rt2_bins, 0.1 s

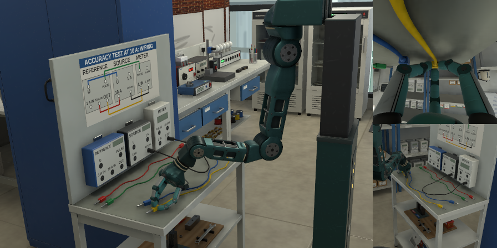R 426 325 824, 21 74 -64, -74 55 39, 10, tips 0 -14 151, 13 8 151, -9 5 151. Base. Camera -275 1485 1535, 42 -86 -30, -90 -43 -5

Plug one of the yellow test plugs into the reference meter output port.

0 129 126 136 128 128 126 255 128 128 128 128 128 128 128 128 128 128 128 128
